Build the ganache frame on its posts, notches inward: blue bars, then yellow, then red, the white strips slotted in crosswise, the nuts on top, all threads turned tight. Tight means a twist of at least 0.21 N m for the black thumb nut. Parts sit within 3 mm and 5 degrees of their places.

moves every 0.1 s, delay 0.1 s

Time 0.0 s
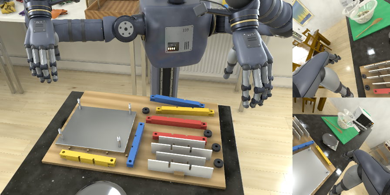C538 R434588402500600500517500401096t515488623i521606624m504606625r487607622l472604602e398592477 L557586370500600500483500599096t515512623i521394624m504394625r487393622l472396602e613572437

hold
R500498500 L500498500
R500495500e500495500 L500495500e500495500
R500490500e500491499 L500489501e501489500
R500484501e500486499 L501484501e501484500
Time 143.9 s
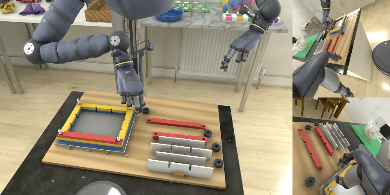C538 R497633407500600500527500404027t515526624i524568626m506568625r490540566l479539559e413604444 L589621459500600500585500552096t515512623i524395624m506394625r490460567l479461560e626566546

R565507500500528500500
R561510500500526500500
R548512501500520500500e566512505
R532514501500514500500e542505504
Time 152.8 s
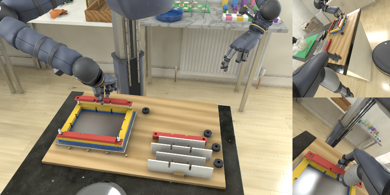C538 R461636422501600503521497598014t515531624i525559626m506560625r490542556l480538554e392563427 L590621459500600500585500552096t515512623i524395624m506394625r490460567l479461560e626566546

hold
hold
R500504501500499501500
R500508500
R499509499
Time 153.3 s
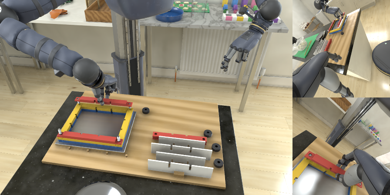C538 R460637423500600503521497598014t515531624i525559626m506560625r490542556l480538554e393564427 L590621459500600500585500552096t515512623i524395624m506394625r490460567l479461560e626566546

R499507499
R499504500
R500503501
R501501501
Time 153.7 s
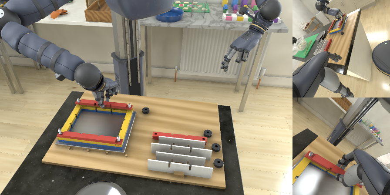C538 R460640422500600503521497598014t515531624i525559626m506560625r490542556l480538554e393566427 L590621459500600500585500552096t515512623i524395624m506394625r490460567l479461560e626566546

R502501501
R502501502
hold
R500501501
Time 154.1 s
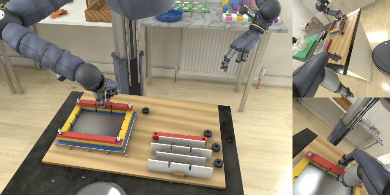C538 R461640423500600503521497598014t515531624i525559626m506560625r490542556l480538554e394566427 L590621459500600500585500552096t515512623i524395624m506394625r490460567l479461560e626566546

R499503501
R499504501
R500503501
R500502501
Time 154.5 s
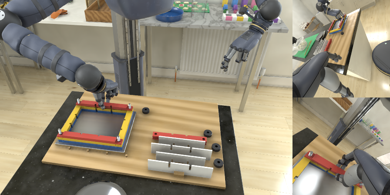C538 R461642423500600503521497598014t515531624i525559626m506560625r490542556l480538554e394567427 L590621459500600500585500552096t515512623i524395624m506394625r490460567l479461560e626566546

hold
hold
hold
Rt502515495i498492497m500493497l499500500
Rt500501500i500500501m500499500l500500501
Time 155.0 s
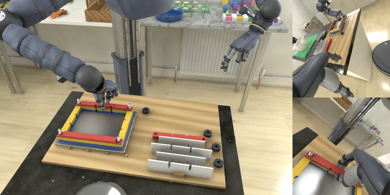C538 R461642423500600503521497598014t515531624i525559626m506560625r490542556l480538554e394567427 L590621459500600500585500552096t515512623i524395624m506394625r490460567l479461560e626566546

Rt500499500i500502500m500502500l501500500
Rt500498500i500503500m500503500l501500500
Rt500497499i500504499m500504499
Rt500495500i500508500m500506500r500499502l500500501
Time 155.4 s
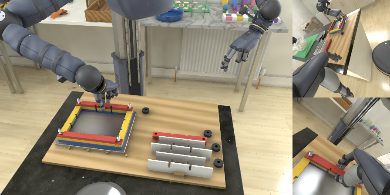C538 R460642423500600503521497598019t514527625i525562626m507563625r490542556l479538554e394567427 L590621459500600500585500552096t515512623i524395624m506394625r490460567l479461560e626566546

Rt501496500i499506500r501497503l500500502
Rt501499500r500498506l500501504
R500498500t500502500r500499504
R500496500t500502500r500500503
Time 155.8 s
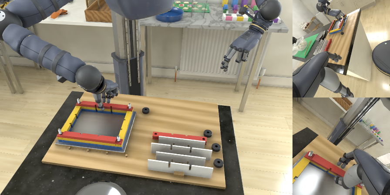C538 R461642423500600503521497598029t515524624i524568626m507568625r490540560l479538557e394567427 L590621459500600500585500552096t515512623i524395624m506394625r490460567l479461560e626566546

R501491499r500500502l501500501
R503485498r500500502l500500501
R510481495r500500502
R520481490r500500502
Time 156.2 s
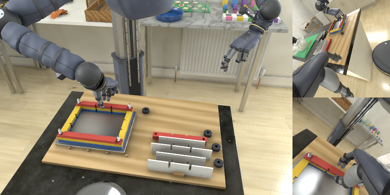C538 R461637422500600503521497598027t515526624i524568626m507568625r490540563l479538559e394566427 L590621459500600500585500552096t515512623i524395624m506394625r490460567l479461560e626566546

R533485483500499500500r500500502
R545491477r500500502
R554496473499499500500e551537479
R558498471499499500500
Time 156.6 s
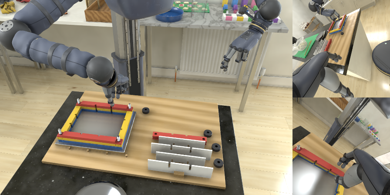C538 R477632414500600503520497598027t515526624i524568626m507568625r490540566l478538559e409580420 L590621459500600500585500552096t515512623i524395624m506394625r490460567l479461560e626566546

R559499471499498500500
R559500471
R559500471498499500500e563500479
R558500471498499500500e563491480
